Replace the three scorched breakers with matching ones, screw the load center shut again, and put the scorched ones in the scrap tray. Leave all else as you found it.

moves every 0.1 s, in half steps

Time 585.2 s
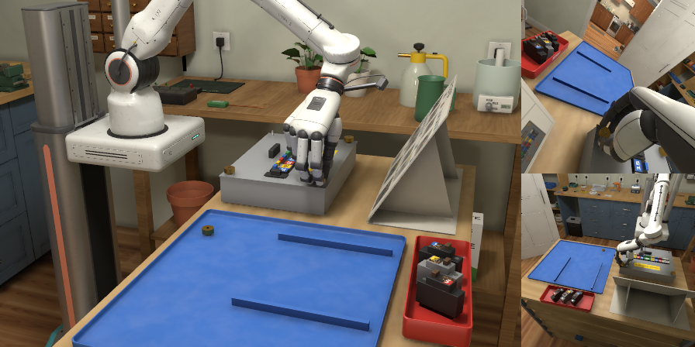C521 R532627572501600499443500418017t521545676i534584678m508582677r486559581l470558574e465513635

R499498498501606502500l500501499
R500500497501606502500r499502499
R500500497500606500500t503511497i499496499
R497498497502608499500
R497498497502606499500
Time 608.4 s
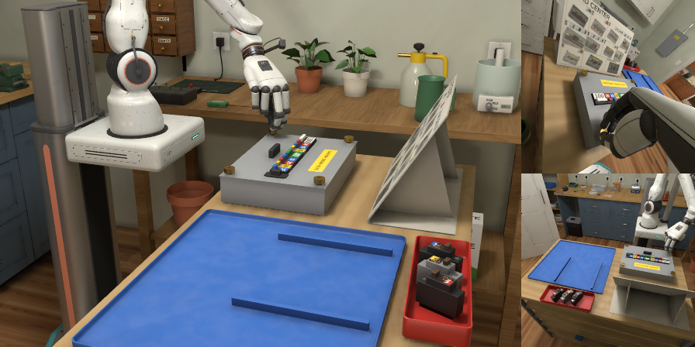C521 R508624668500600500543500410005t522556674i533580675m509584677r486561580l469559572e418492661

R502502496t500504498
R503502497
R503502500
R503502503
R500502506
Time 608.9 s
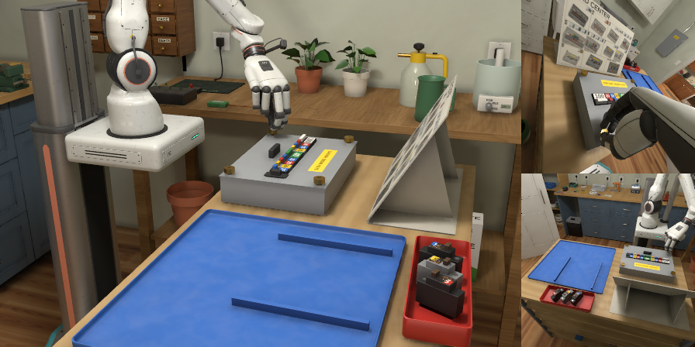C521 R508624668500600500543500410006t521555674i533580675m508584677r486561580l469559572e419492661

R497502505
R494502502
R493502501
R493502495
R495502494
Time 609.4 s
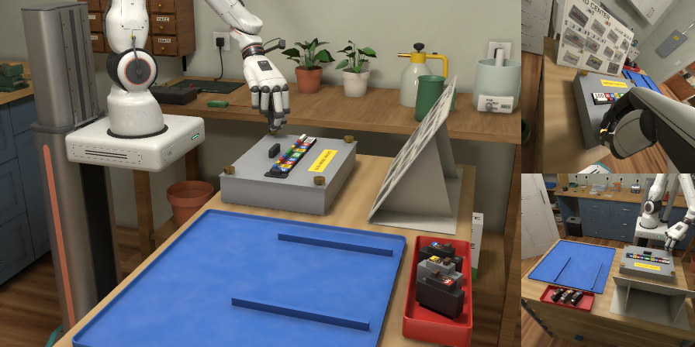C521 R508624668500600499543499410005t522557673i533580675m509586677r486561580l469559572e418492661

R498502491
R502502493
R505502496
R506502498
R504502502
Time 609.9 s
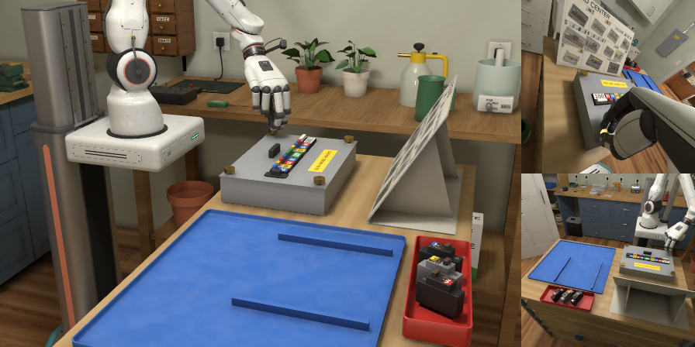C521 R508624668500600500543500410006t521554674i533580675m508583677r486561580l469559572e419492661

R502502506
R500500506
R497500505
R493502504
R492502499
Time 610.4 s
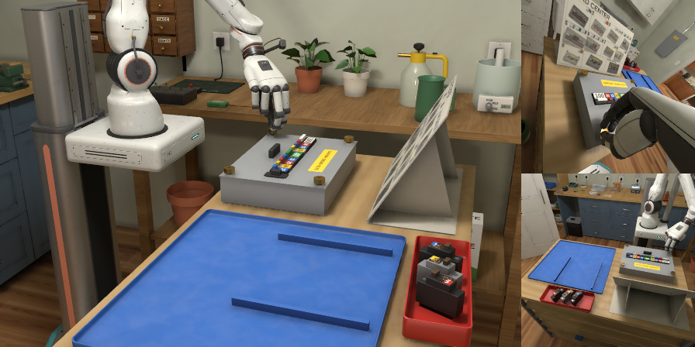C521 R508624669500600499543499410005t522557673i533580675m509586677r486561580l469559572e419492661

R493502495
R495502491
R498502491
R502502493
R503504497
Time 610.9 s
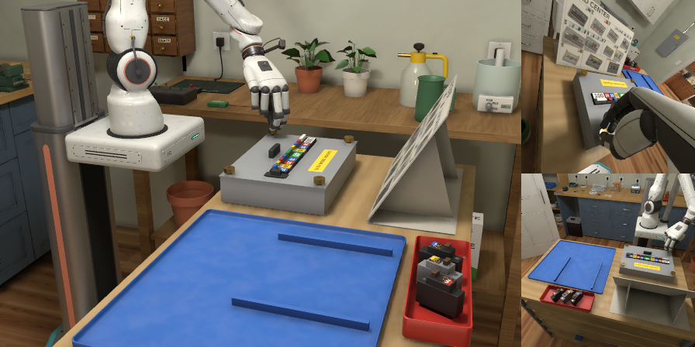C521 R507624668500600500543500410006t523555674i533580675m509583677r486561580l469559572e418492661

R501506502
R501506502
R501506502
hold
hold
R500498500
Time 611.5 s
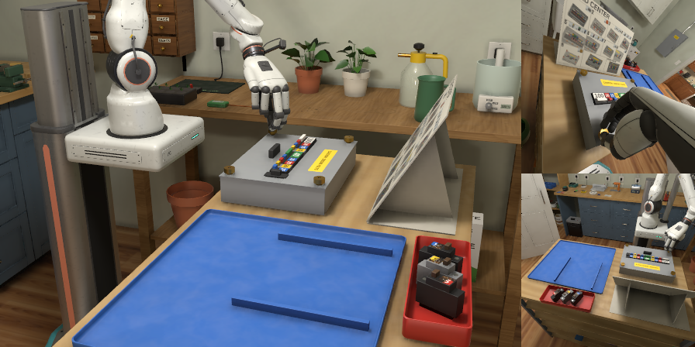C521 R507624668500600500543500410005t522556673i533580675m508584677r486561580l469559572e419492661

R500492500
R500488500
R500484500
R500490500t500502500i500499501m500497499
Rt500502500i500499500
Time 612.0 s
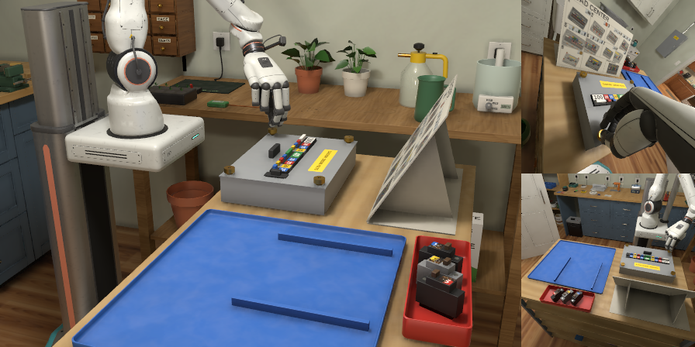C521 R508621668500600500543500410000t523560672i533580676m508580675r486561580l469559572e417492660

R499498498t499489504i501505502m500503502r500496514l501496512
Rt499490503i501504501
Rt500497502i500501501m500500501r500498509l501498508
Rt500497501i500502501m500502501r500500503l500500503
Rt500504500i500499500m500499500r500500499l500501500
Rt499496501i501500501m500501501r500500502l500500502
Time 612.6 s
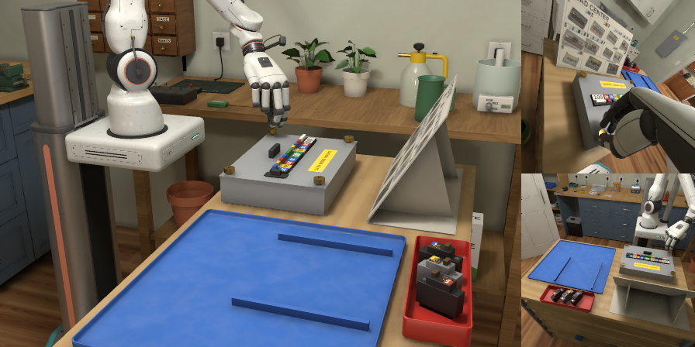C521 R508621668500600500543500410010t522553676i533584678m508583677r486557593l470555584e417492660

R499498498500502500500
R499498498500514500500
R499500498500530500500
R500500500500548500500
R500500500500564500500
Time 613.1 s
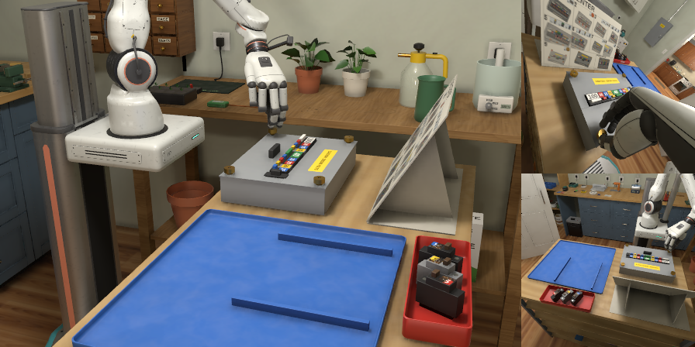C521 R508621668500600500523500403012t521550676i534583678m508583678r486557594l470556585e423492663

R502500499500572500500
R500500497500570500500
R499500498500554503500
R499500498500534503500
R499500498501518502500
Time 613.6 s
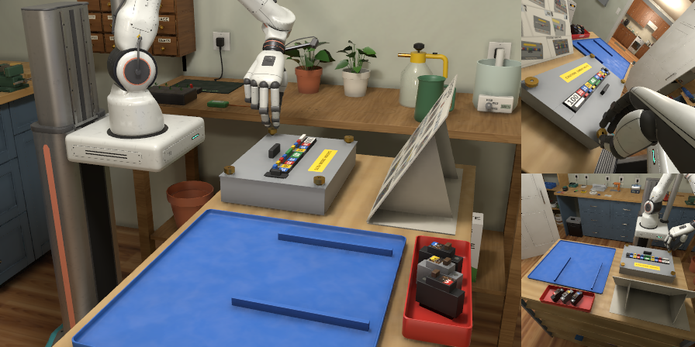C521 R508621669500600499470499405012t521550676i534583678m508583678r486557594l470556585e437496669

hold
R497498497
hold
hold
R499500498500486500500
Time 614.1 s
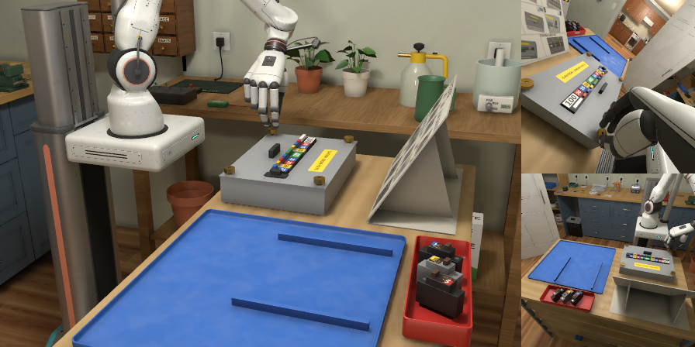C521 R508621668499600500467500406012t521550676i534583678m508583678r486557594l470556585e437496669

R499500498500470500500
R497498497500450500500
R497498497500436500500
R497498497500428497500
R497498500500432497500
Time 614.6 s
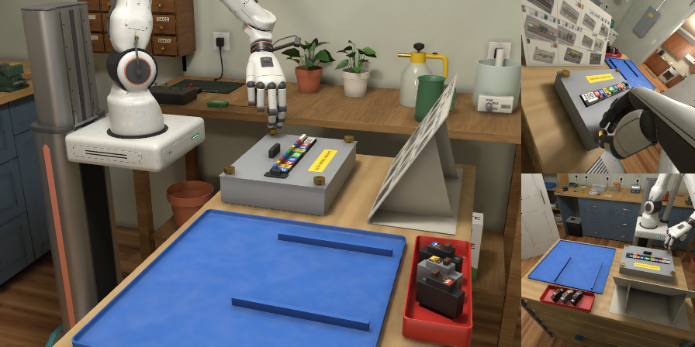C521 R508622668500600500522500402012t521550676i534583678m508583678r486557594l470556585e425493665

R497498500500446500500
R499498498500464500500
R499498498502482499500
hold
hold
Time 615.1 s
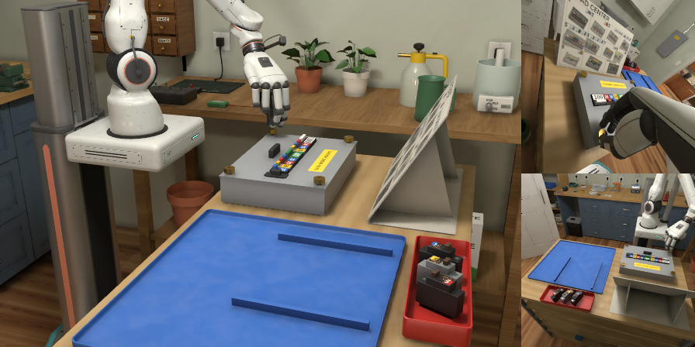C521 R508621669500600500543500410012t521550676i534583678m508583678r486557594l470556585e417492660

hold
hold
R502504493
R505508491
R502508490
R499506493
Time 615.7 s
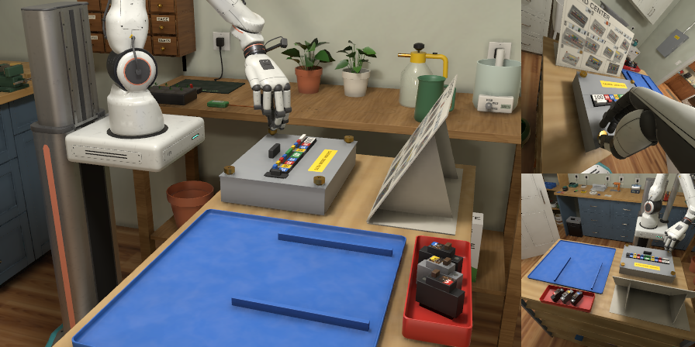C521 R508623667500600500543500410012t521550676i534583678m508583678r486557594l470556585e418492661

R498506494
R498504494
R496504495
R496508495t500501500
R496510495
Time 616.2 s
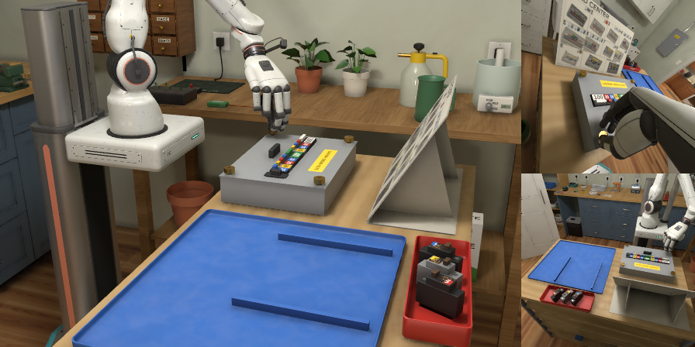C521 R508623667500600500543500410013t521549676i534583678m508583678r486557594l470556585e418492661

R497510497
hold
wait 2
R497504497497500500500t500501501
R497498500
R500500500
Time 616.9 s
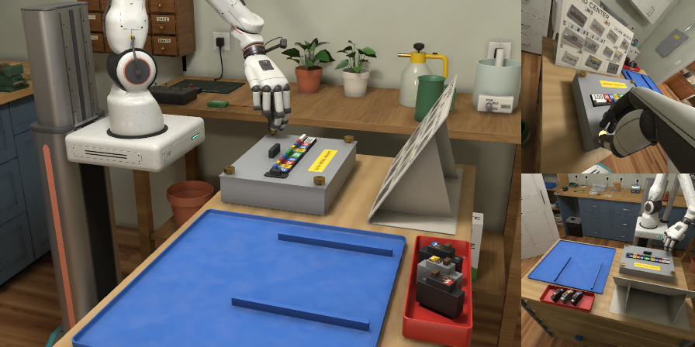C521 R508623667500600500543500410012t521550677i534583678m508583678r486557594l470556585e418492661

R500504500
hold
hold
R496504498t501500500
hold
Rt501499500
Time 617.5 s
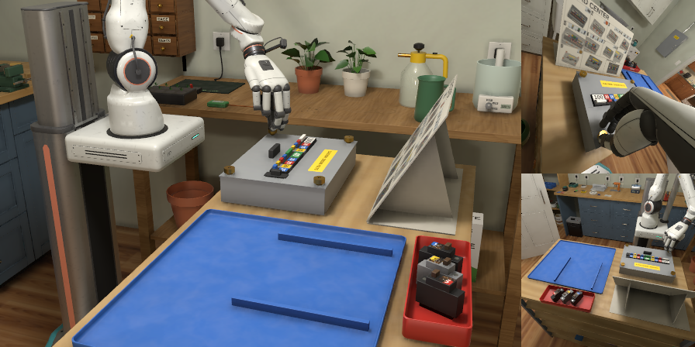C521 R508623667500600500543500410011t521551677i534583678m508583678r486557594l470556585e418492661

R498502494t501498500
hold
R499502496t501499500
R500502497t500499499
R502502499
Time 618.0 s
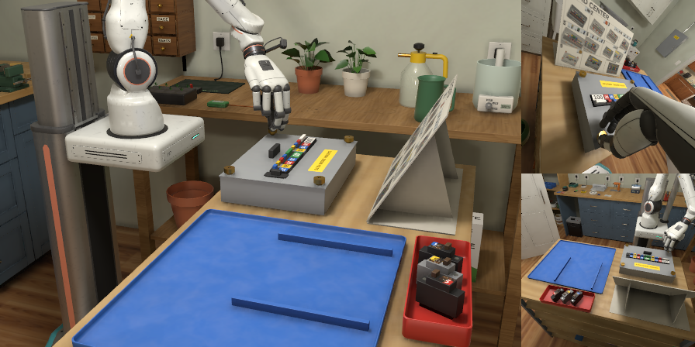C521 R508623667500600500543500410013t522549677i534583678m508583678r486557594l470556585e418492661

hold
R500502500
R497504500
R497506500t501501501
hold
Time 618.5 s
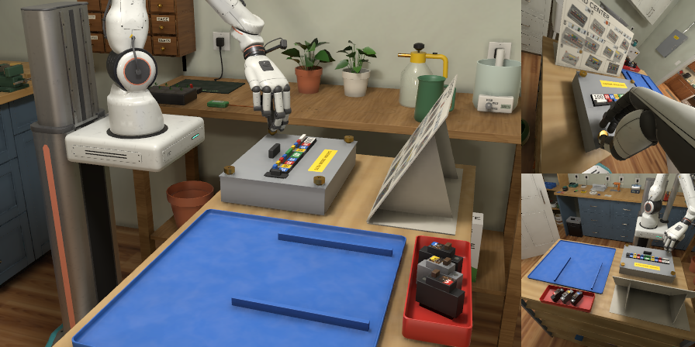C521 R508623667500600500543500410012t521550676i534583678m508583678r486557594l470556585e419492661

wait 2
R499506496t501499501
hold
R497502497t501499501
R497498497
R499500498t501498500
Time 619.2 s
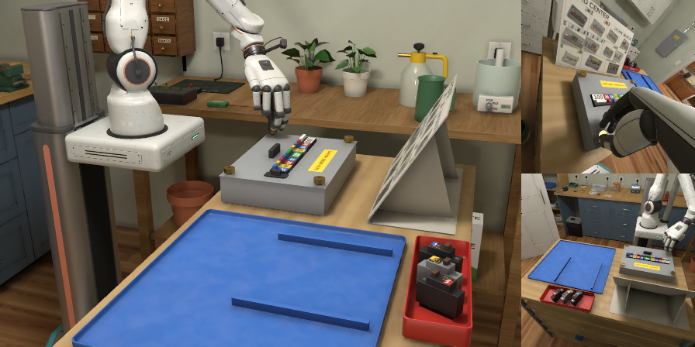C521 R508623667500600500543500410012t522550677i534583678m508583678r486557594l470556585e418492661

R502504499
R500504500
R497502500
hold
R496502498
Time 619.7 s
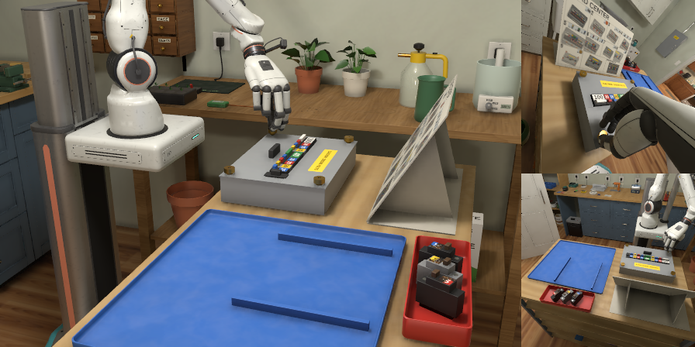C521 R508623667500600500543500410012t521550676i534583678m508583678r486557594l470556585e419492661

hold
R496502495
R499502496
R500502494
R502502496
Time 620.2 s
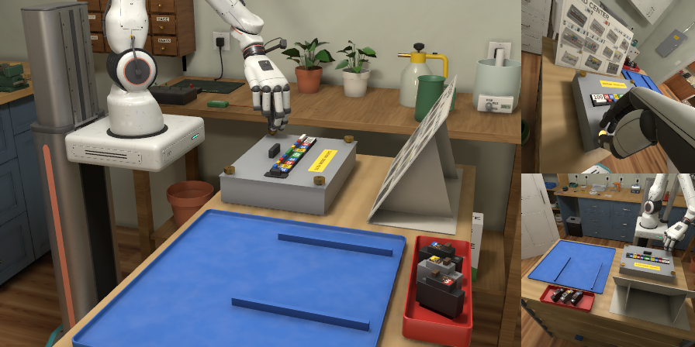C521 R508623667500600500543500410012t522550677i534583678m508583678r486557594l470556585e418492661

R502502499
R501502502t499500500
R501502502
R500502503
R497502503
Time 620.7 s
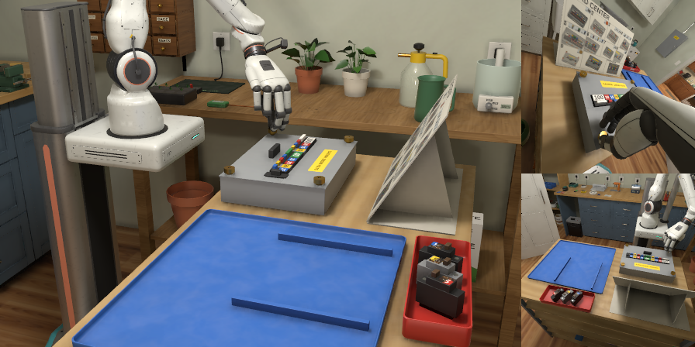C521 R509623667500600500543500410012t520550676i534583678m508583678r486557594l470556585e419492661

R494502500t502499501
R493502498
R493502495
R496502493
R499502493t500497501
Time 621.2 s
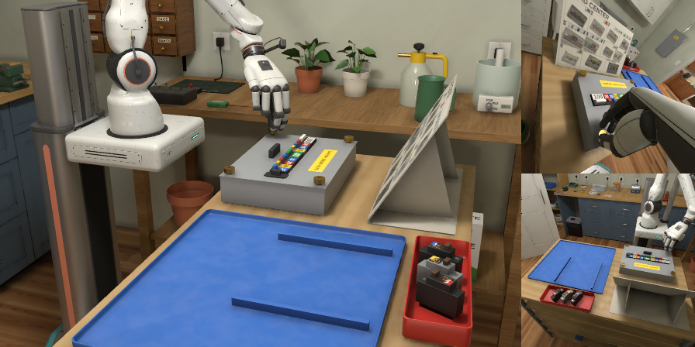C521 R508623667500600500543500410011t523551677i534583678m508583678r486557594l470556585e418492661

R502502493t499497501
R505502496t499498500
R504504499t499499500
R503504503
Rt500501500
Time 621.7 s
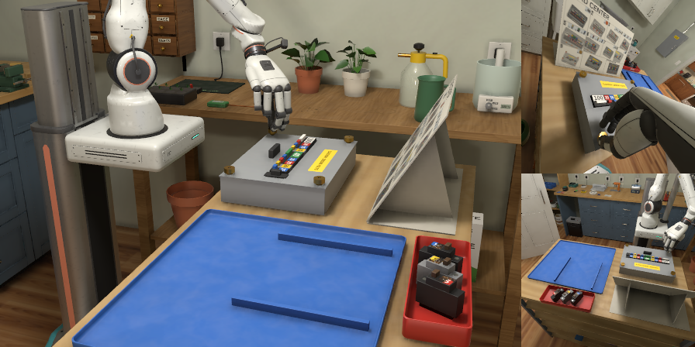C521 R509623667500600500543500410014t520548677i534583678m508583678r486557594l470556585e419492661

R497506503
R494506500t502500500
R495506497t502499500
hold
hold
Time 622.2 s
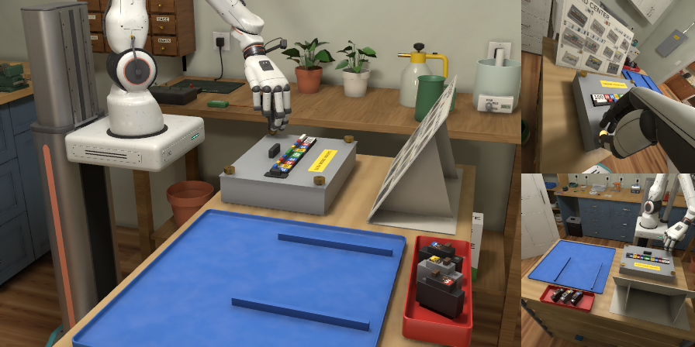C521 R508623667500600500543500410012t521550676i534583678m508583678r486557594l470556585e419492661

hold
R497502497t501498500
R499498498
hold
R503502500
R500502500
R497500500t501500501
R494500500
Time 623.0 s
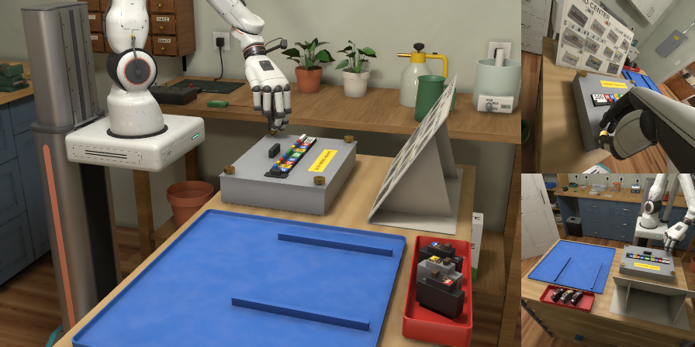C521 R508623667500600500543500410013t521549676i534583678m508583678r486557594l470556585e419492661

hold
R496500495
R496502493
R499502493
R502502493t499499501
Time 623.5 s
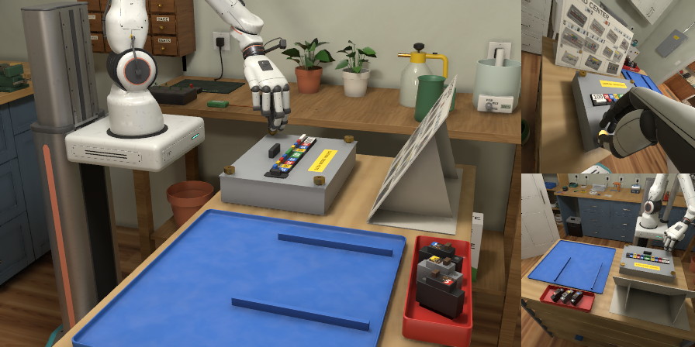C521 R508623667500600500543500410013t523549677i534583678m508583678r486557594l470556585e418492661

R502502496t498500500
R503502497
R501504502
R500502503t499502499
R498502504
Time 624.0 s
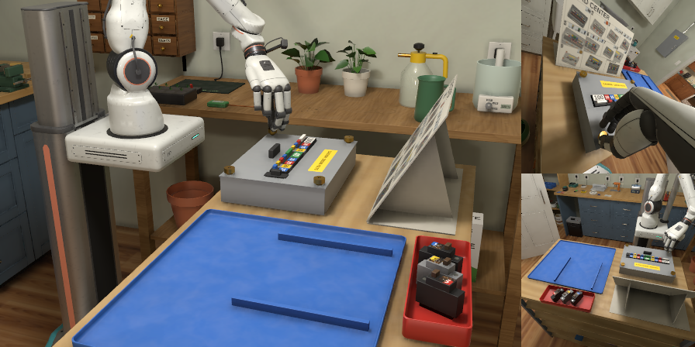C521 R509623667500600500543500410013t521549677i534583678m508583678r486557594l470556585e419492661

R497502503
R494500500
R492500496t501500500
R494500492
R496500493
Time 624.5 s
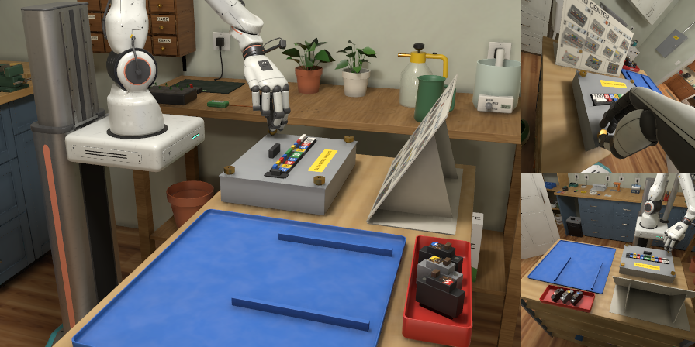C521 R508623667500600500543500410012t522550676i534583678m508583678r486557594l470556585e418492661

R501502492t499499501
R504502492
R505502496
R504502499
R504504502t500503499
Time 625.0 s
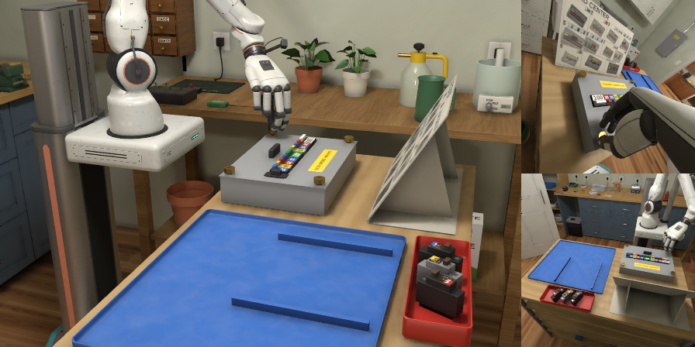C521 R509623666500600500543500410014t520548677i534583678m508583678r486557594l470556585e418492661

R501504504t501503499
R498502507t502503499
R495502504t503502499
R494502500
R492500496t503500500
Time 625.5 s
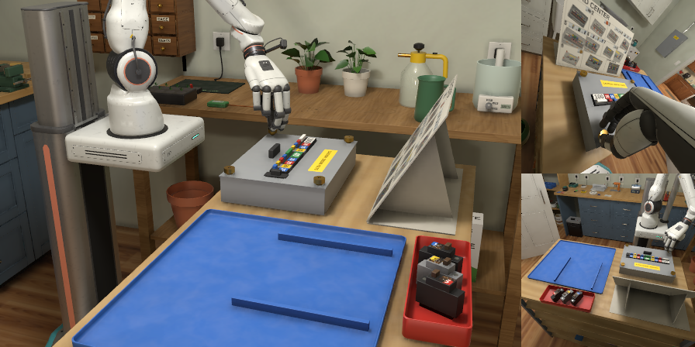C521 R508623668500600499543500410010t521552676i534583678m508583678r486557594l470556585e419492661

R494500492
R497500490t501499501
R502500490
R504502492t499500500
R507502496t498501500
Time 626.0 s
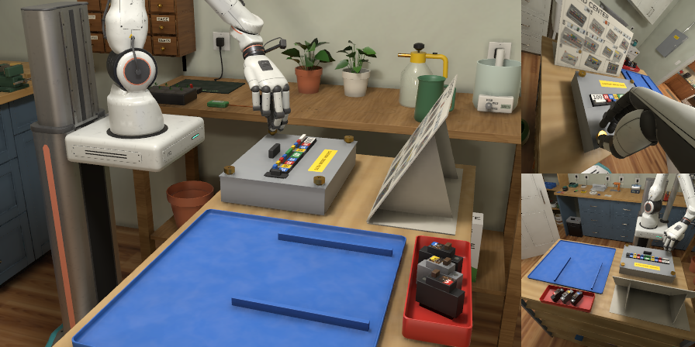C521 R508623666500600500543500410014t523548677i534583678m508583678r486557594l470556585e418492661

R507504499
R501506502t499503499
R496508501t501504499
R496508501
hold
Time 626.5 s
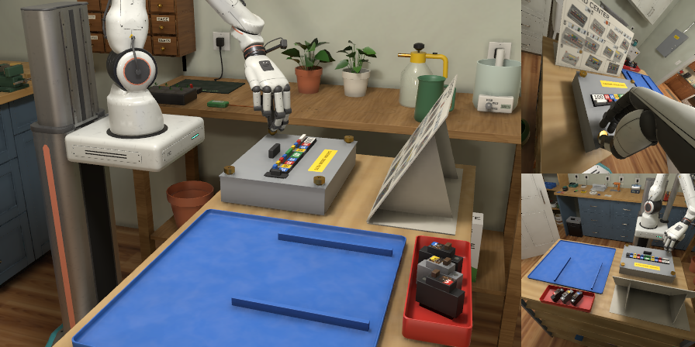C521 R508623667500600500543500410012t521550676i534583678m508583678r486557594l470556585e419492661

Rt501502500
hold
hold
Rt502501500
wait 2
R497500497t502500500
R497494497t502498500i500502500m500502500
R497490497t501491500i500508500m500508500
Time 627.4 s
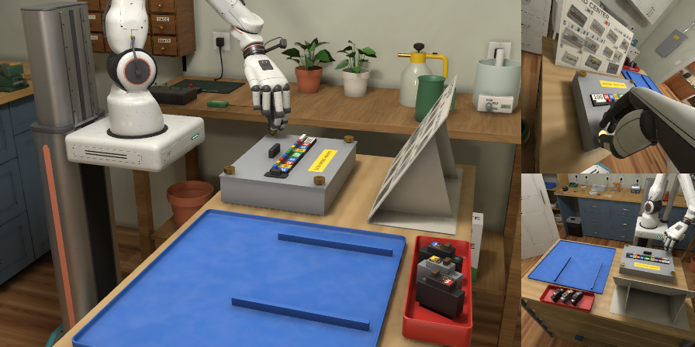C521 R508623667500600500543500410012t522550676i534583678m508583678r486557594l470556585e418492661

R496490498t500484500i500513500m500513500
Rt499487500i500512500m500512500
R497496500t499493500
hold
hold
hold
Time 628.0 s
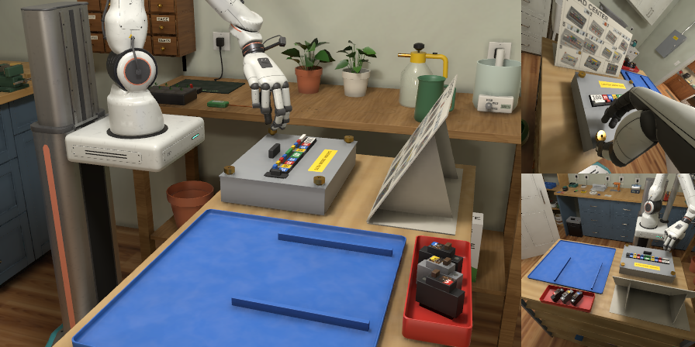C521 R508621667500600499543499410041t522535676i534597678m509598678r486557594l470556585e417492660

hold
R499512498
R499522498
R497524500502500499500
R497520500
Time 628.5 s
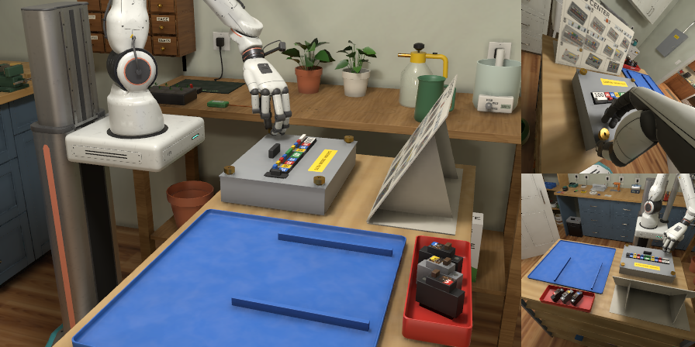C521 R507626667500600500543500410041t521535676i534597678m509598678r486557594l470556585e419492661

R499512498
hold
R499500498
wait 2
Rt500506500i500493500m500494500
Rt500512500i500487500m500489500
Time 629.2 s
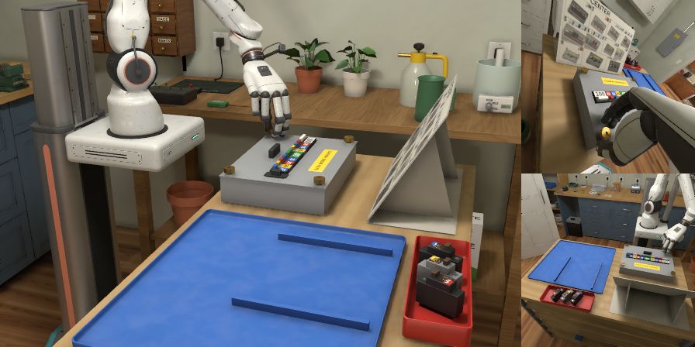C521 R507627667501600500543500410035t522538677i534594679m509595678r486557594l470556585e420492662

Rt500512500i500487500m500488500
Rt500509500i499493500m500494500
Rt500501499i499498499m500499499
Rt500504498i499498499m500499499r500500499l501500499
Rt501509497i499496498m500497498r500500496l501500496
Rt501513496i499495498m500495498
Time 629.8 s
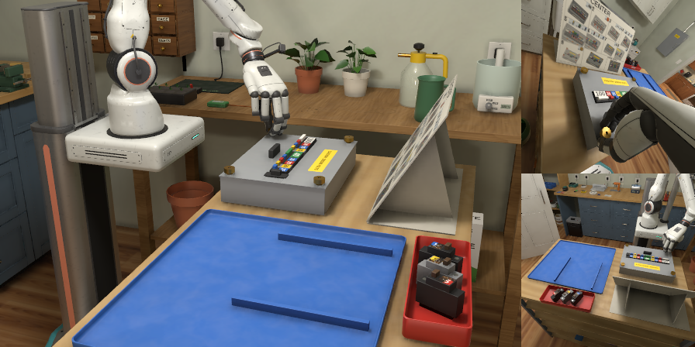C521 R507627667500600500543500410019t522544676i533583677m509585677r486557592l470556583e420492662

Rr500500496l501501496
Ri500495499r500500496l501501496
Rr500500496
Rr500501496l500501497
Rr500501496l500501497
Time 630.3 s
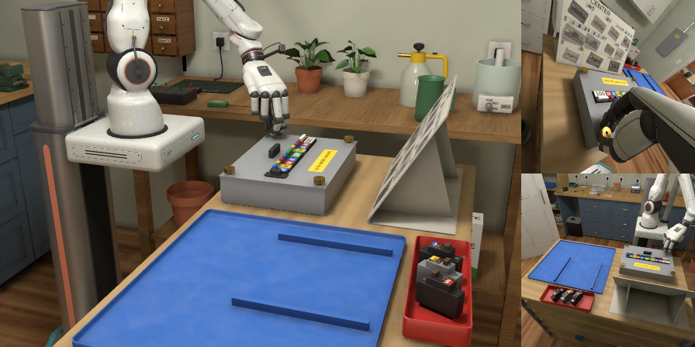C521 R507627667500600500543500410018t522545676i534582678m509585677r486557586l470557578e420492662

R500498497500502500500r500501496l500501497
R500498497500508500500
R500498497500530500500r499501497l500501497
R500498494500562500500
R500498494500588500500
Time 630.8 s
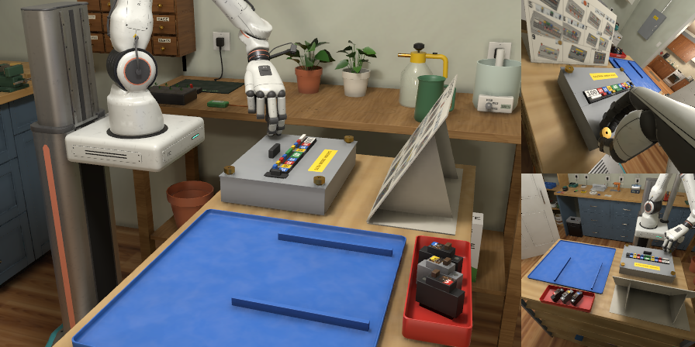C521 R507627667501600500520500402017t521544676i534581677m509585677r486559581l469559573e427493665

R500498494500602500500t502513497i499497499r500502498l500501499
R498498494501606502500
R498498494501606502500
R498498494501606502500
R496498495501606502500
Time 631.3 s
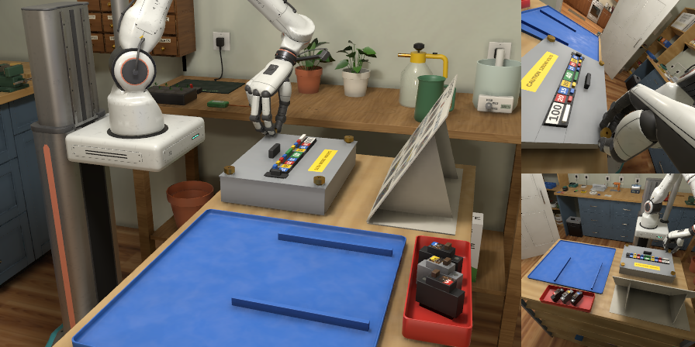C521 R507627667501600500430500429017t520544676i533581677m509585677r486560580l469560572e448500669

R496498495501608502500
R495498497503606500500t504513497r499501499
R495498497503606500500
R495496497503606500500
R496498498503582500500t502506498i500499499m500498499
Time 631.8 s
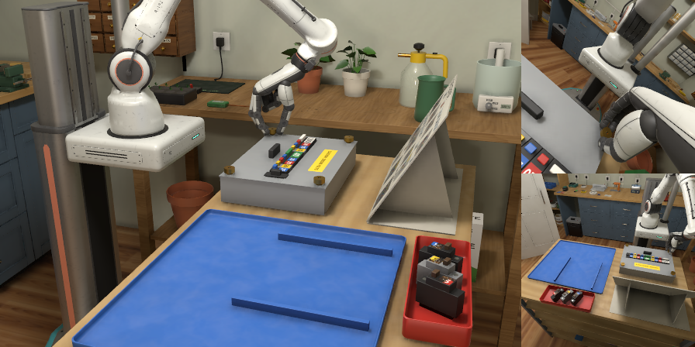C521 R507627667500600499402500520017t520545676i533581677m509585677r485561579l469560572e456504660

R497498500502542499500t500499500i500499500m500499500r501500500
R498496501502512499500t500498500i500501500m500501500
Rt500498500i500502500
Rt500498500i500503500m500502500
Rt500497500i500503500m500503500
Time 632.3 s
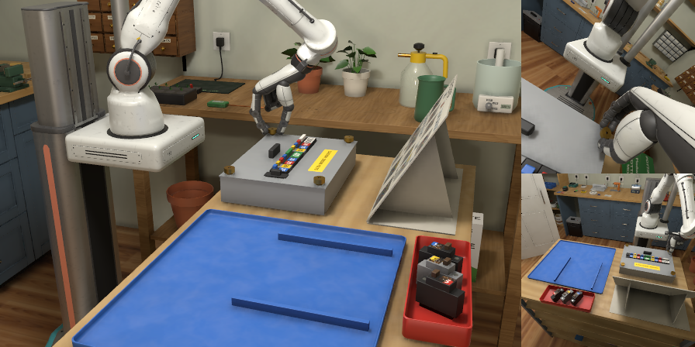C521 R507627667500600500408500538023t519542676i534584677m509587677r486561579l469560572e455503658

Ri500503500r499500500
Rt501499500i500506500m500503500r499498505l501497503
Ri500506500l500498504
Rt502501500r500496506l501497508
R501500502m500501501r500499508l500499505
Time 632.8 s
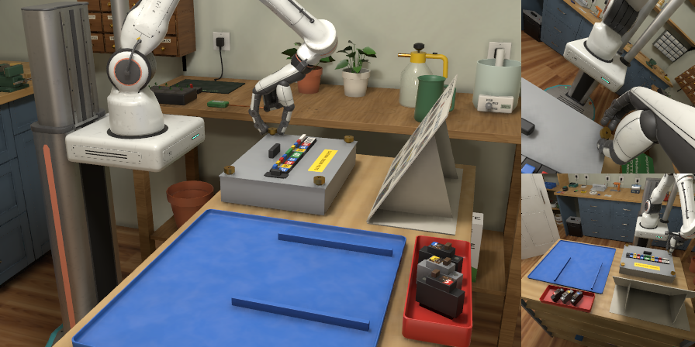C521 R507627667500600500408500538029t520541676i534591677m509591677r486558585l469557577e455503658

R501500502500476500500i500501501r500499506
R500498500500434500500r500501505l501500502
R497498500500406500500r500500503l501500502
R497500500499396498500r500500503l501500502
R497500500497394500500l500500503
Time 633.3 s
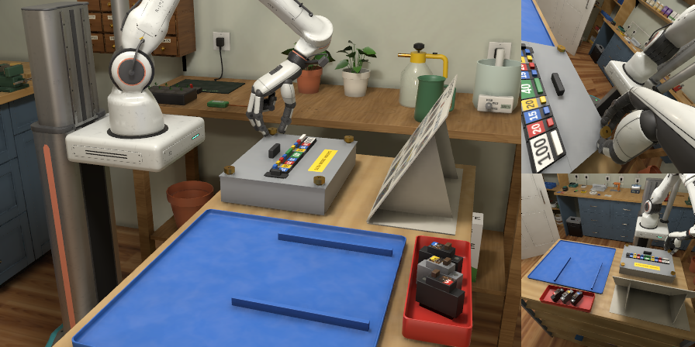C521 R507627667501600501405501468030t521541676i534592678m509592678r486557593l469556582e454503664

R497498500497396500500
R497498497497398500500
R497498497497396500500l501499501
R497498500497396500500
R497498500497396500500
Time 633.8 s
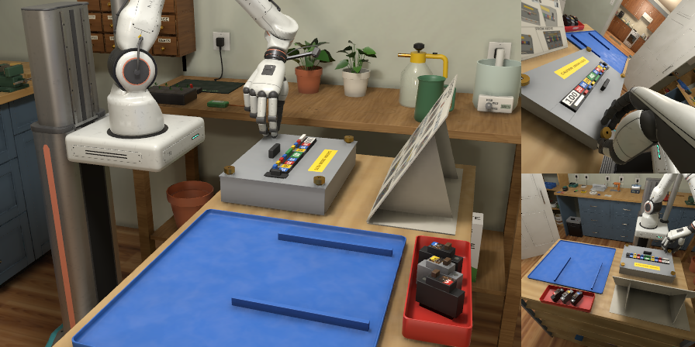C521 R507627667500600501474501403030t521541676i534592678m509592678r486557594l470555585e440497669

R497498500499396498500
R497498500499396498500
R496498498499418498500t500504501i500494500m500494500
R496498498499452498500
R499498498499480498500t500504500i500493499m500494499
